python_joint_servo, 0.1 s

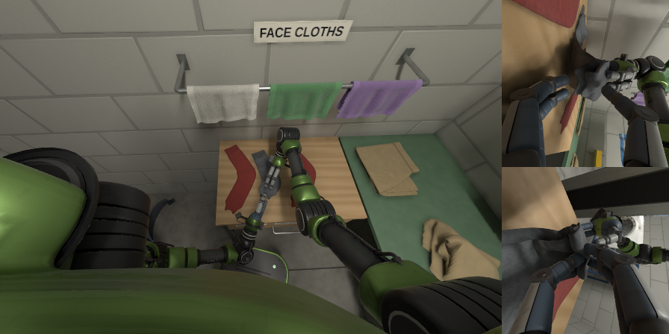R joints -21 29 64 13 -112 -144, 439 16 896, -87 18 -45, -45 9 89, 0, tips 0 -8 144, 12 5 147, -12 7 147. L joints -66 -22 83 -134 -82 -47, 378 27 863, 98 -16 -15, 15 -2 99, 47, tips 0 33 146, 12 -32 147, -12 -32 147. Torso joints 648. Base. Head 14 60. Camera 98 17 1637, 48 12 -87, 24 -97 0
right.servo_j([-0.371, 0.503, 1.124, 0.235, -1.955, -2.518])
right.gripper.move(0.000)
right.move_thumb(0.000, -0.008, 0.144)
right.move_index(0.012, 0.005, 0.147)
right.move_middle(-0.012, 0.007, 0.147)
left.servo_j([-1.158, -0.391, 1.441, -2.337, -1.426, -0.823])
left.gripper.move(0.047)
left.move_thumb(0.000, 0.033, 0.146)
left.move_index(0.012, -0.032, 0.147)
left.move_middle(-0.012, -0.032, 0.147)
torso.move(0.648)
base.move(0.000, 0.000, 0.000)
head.move(0.243, 1.046)

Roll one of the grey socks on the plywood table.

right.servo_j([-0.372, 0.503, 1.127, 0.235, -1.958, -2.516])
right.move_thumb(0.000, 0.016, 0.130)
right.move_index(0.012, -0.017, 0.134)
right.move_middle(-0.012, -0.015, 0.135)
left.servo_j([-1.099, -0.363, 1.403, -2.399, -1.426, -0.773])
left.gripper.move(0.048)
left.move_thumb(0.000, 0.034, 0.146)
